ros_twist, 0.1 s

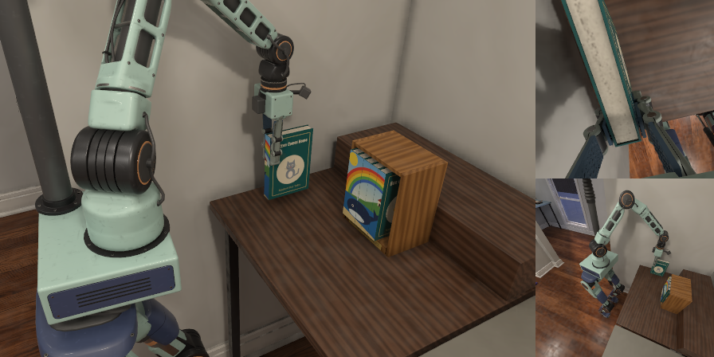R 427 281 157, -1 0 -100, 11 -99 0, 25. Base. Camera 5 -720 752, 32 79 -53, 93 -37 2

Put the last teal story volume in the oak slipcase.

twist: {linear: {x: 0.017, y: -0.209, z: 0.005}, angular: {x: 0.00, y: 0.00, z: 0.00}}
gripper: {position: 0.000}
cmd_vel: {linear: {x: 0.000, y: 0.000}, angular: {z: 0.00}}
